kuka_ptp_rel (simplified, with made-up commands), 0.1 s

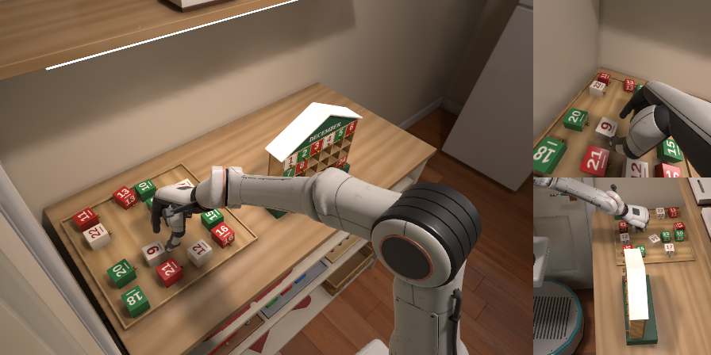R joints -11 13 111 30 21 -19, 663 211 80, -1 36 -93, 100 4 0, 30, tips 22 31 177, 21 102 179, 9 62 105, -14 57 94, -30 56 85. Torso joints 448. Base. Camera 89 345 852, 55 -44 -71, -58 -81 6

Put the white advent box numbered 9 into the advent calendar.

PTP_REL {A1 -0.30, A2 0.73, A3 0.28, A4 1.68, A5 -1.11, A6 -1.00}
GRIP(29.0)
